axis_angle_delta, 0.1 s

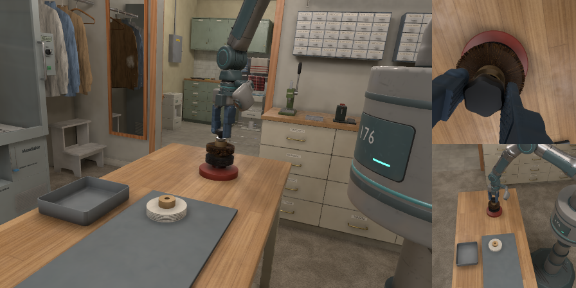R 369 -502 969, 0 0 -100, -59 80 0, 40. Base. Camera 486 474 1202, -8 -96 -26, -100 7 7

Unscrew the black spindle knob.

position: -0.5 -0.8 0.2; rotation: -0.01 0.01 1.00 30.5; gripper: 3.0
base: 0.0 0.0 0.0
